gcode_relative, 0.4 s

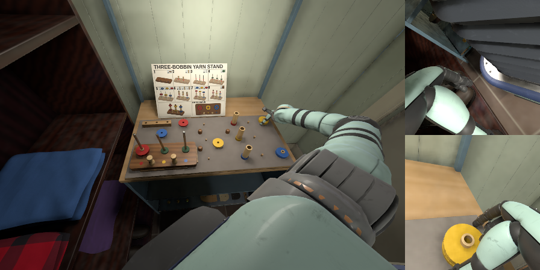R 350 -727 847, 36 10 -93, 26 -97 0, 50, tips 12 -3 105, 12 81 105, 5 36 62. L 39 246 467, -25 13 -96, -85 44 28, 81, tips 13 10 103, 18 -89 104, 3 -90 105. Base. Head -36 48. Camera 85 -48 1434, 50 -39 -77, -58 -81 3

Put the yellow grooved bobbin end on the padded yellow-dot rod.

T1 G91 G1 X0.0 Y0.0 Z0.0 A0.0 B0.0 C0.0 S22.6
T1 M100 (thumb) 1.1 12.0 0.0
T1 M100 (index) 1.0 -16.0 0.0
T1 M100 (middle) 0.0 0.0 -1.1
